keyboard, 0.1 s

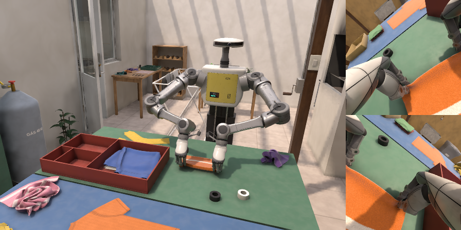R 78 761 1253, 5 98 17, -29 17 -94, 0, tips 16 38 134, 25 51 135, 6 52 136, -11 51 132. L 259 762 1198, 5 98 17, 29 -18 94, 0, tips 16 -37 134, 25 -52 135, 2 -52 135, -11 -50 131. Base. Camera 1595, 1 34 94, 100 -2 0

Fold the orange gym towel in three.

R> r6 w2 L> d1 r6 w2
